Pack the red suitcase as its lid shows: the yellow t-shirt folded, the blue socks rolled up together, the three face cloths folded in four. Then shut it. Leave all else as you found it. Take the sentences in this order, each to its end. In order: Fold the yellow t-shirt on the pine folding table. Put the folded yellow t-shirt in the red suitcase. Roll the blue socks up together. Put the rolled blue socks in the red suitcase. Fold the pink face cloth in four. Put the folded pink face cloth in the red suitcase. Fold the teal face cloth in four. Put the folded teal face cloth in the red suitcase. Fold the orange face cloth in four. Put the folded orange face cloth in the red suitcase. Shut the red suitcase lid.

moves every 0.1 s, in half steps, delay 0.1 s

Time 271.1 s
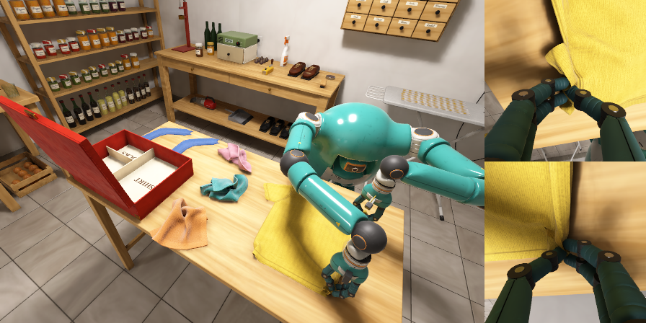C538 R577669324495600493586501450000t500493645i512505647m488504647e549614396 L618659382500600499430501571000t500509645i512497646m488496646e690614371

R494496504 L482496511500488500500
R492496503 L481496513500488500500
R492496503 L479498512500486500500
R494496504 L480498510500486500500
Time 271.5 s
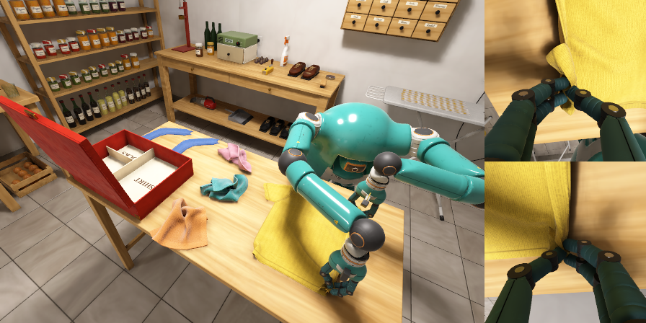C538 R576668324495600493586501449000t500493645i512505647m488504647e548614396 L614659385501600499424501565000t500509645i512497646m488496646e686613371

R494496504 L482500511500488500500
R493496506 L481500513500488500500
R491498505 L479500512500488500500
R491498505 L480500510500488500500
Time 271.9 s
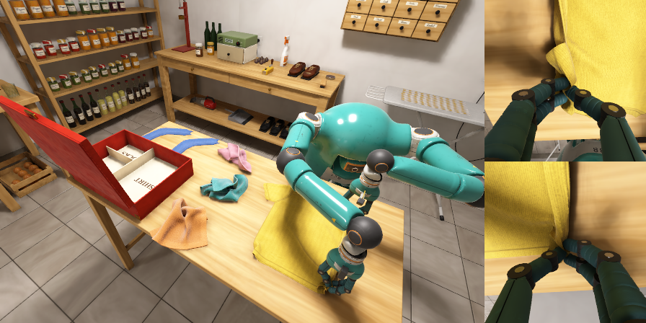C538 R574667325495600493586501450000t500493645i512505647m488504647e546614397 L610658387501600499418501557000t500509645i512497646m488496646e682612371

R491498505 L482500511502486501500
R493498506 L481500513502486501500
R491498505 L479500512500488500500
R491498505 L479500512500488500500
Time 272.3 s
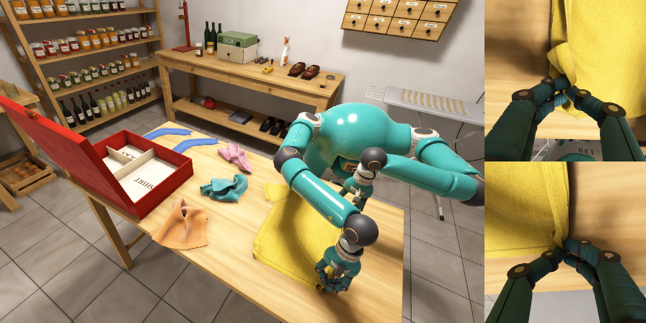C538 R572667326495600493586501450000t500493645i512505647m488504647e544613398 L606658390500600500413500549000t500509645i512497646m488496646e677612372

R491498505 L480500510500486500500
R493500506 L482500511500486500500
R491500505 L482502511499488502500
R491502505 L479504512499488502500
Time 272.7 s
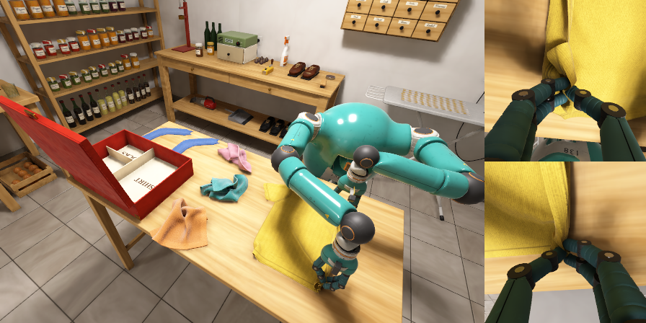C538 R571666327495600493586501450000t500493645i512505647m488504647e542613399 L601658392501600500408501540000t500509645i512497646m488496646e673611373

R491502505 L479506512500488500500
R491502505 L482506511500488500500
R491502505 L482508511500486500500
R491504505 L482508511500486500500
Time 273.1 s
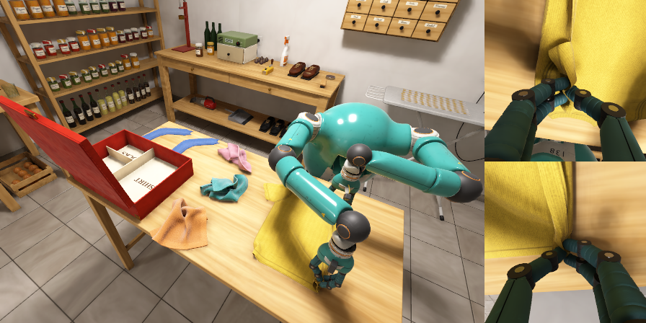C538 R569667328495600493586501449000t500493645i512505647m488504647e540614400 L597659395500600500405500532000t500509645i512497646m488496646e668611374

R491504505 L479508512500488500500
R490504507 L479508512500488500500
R490506507 L480510510500488500500
R491506505 L480512510500486500500
